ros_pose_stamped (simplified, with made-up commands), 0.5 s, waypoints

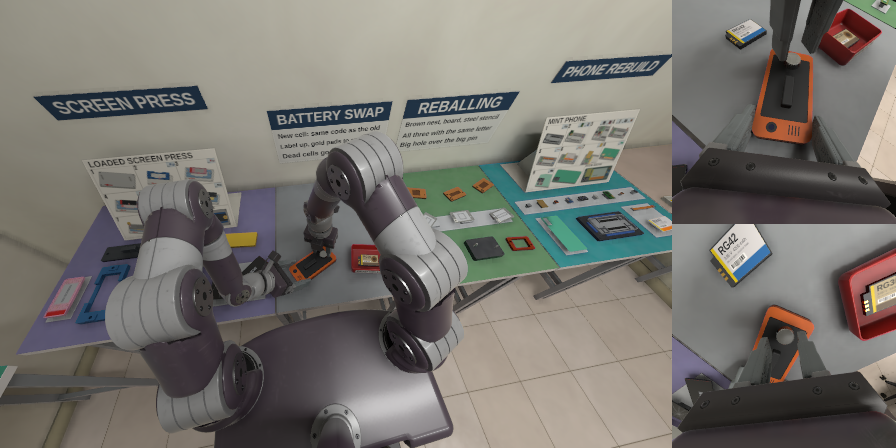R 387 -50 59, 1 0 -100, -49 -87 -1, 38. L 339 42 22, 35 -68 -64, -89 -45 0, 77. Base. Camera 13 -15 731, 57 -12 -81, -21 -98 0
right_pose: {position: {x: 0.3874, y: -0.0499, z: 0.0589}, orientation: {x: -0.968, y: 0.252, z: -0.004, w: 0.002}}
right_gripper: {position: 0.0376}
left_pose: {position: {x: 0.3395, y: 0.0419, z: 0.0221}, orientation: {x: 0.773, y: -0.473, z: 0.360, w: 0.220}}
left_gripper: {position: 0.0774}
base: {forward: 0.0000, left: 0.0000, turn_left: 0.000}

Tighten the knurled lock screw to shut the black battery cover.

right_pose: {position: {x: 0.3866, y: -0.0538, z: 0.0369}, orientation: {x: -0.967, y: 0.256, z: -0.005, w: 0.003}}
right_gripper: {position: 0.0346}
left_pose: {position: {x: 0.3400, y: 0.0417, z: 0.0222}, orientation: {x: 0.770, y: -0.478, z: 0.363, w: 0.217}}
left_gripper: {position: 0.0671}
base: {forward: -0.0003, left: -0.0005, turn_left: 0.001}
